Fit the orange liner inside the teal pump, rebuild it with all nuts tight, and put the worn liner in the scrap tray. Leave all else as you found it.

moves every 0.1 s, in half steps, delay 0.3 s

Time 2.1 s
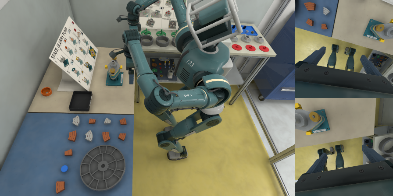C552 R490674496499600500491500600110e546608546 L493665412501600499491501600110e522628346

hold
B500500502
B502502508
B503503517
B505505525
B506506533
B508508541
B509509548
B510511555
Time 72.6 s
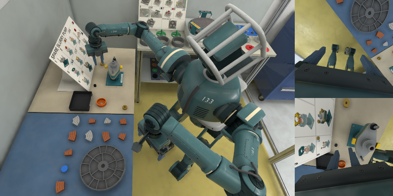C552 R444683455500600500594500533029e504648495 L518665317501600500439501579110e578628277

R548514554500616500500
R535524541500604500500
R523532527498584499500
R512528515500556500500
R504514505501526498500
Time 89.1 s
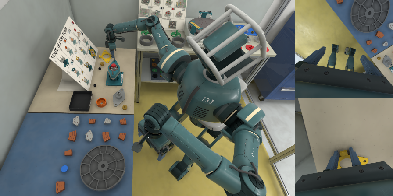C552 R452723521500600500529500404033e521644503 L518665317501600500439501579110e578628277

R507402464500538500540
R512400438500564500500e531464501
R516402415500578500500e530464498
R518412401500584500500
R521444396499584497500
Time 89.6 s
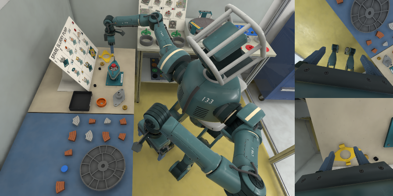C552 R452705517500600500514500401064e525638503 L518665317501600500439501579110e578628277

R521472394498584499500
R519492392498584499500
R522498392498586499500e496480492
R521502396500584500500
R518502401499582502500
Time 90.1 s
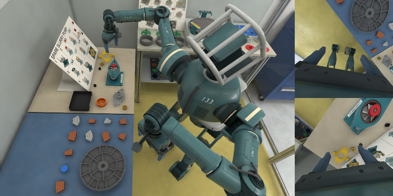C552 R457686491500600501443500418086e531628501 L518665317501600500439501579110e578628277

R516504419498576499500
R510510442498562499500
R507530468497536501500
R503546488497514501500
R501544498
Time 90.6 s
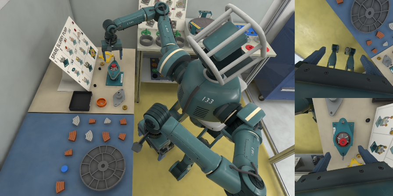C552 R462686465500600501402500481086e528622498 L518665317501600500439501579110e578628277

R500532500
R500516500
hold
R500500500
hold
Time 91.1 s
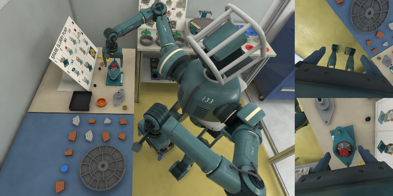C552 R463695461500600500400500498086e526622497 L518665317501600500439501579110e578628277

R500502500
R498516499
R498528499
R498530499
R498522499500500500460e492512502
R500512500500500500460
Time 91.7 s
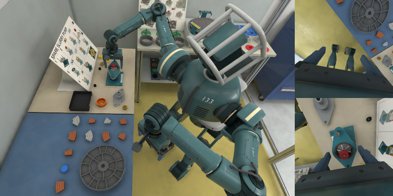C552 R463698461500600500400500497086e525623497 L518665317501600500439501579110e578628277

R500502500500500500460
R500498500500500500460
R500494500500500500490
R500476500500500500490
R499452502502500501490
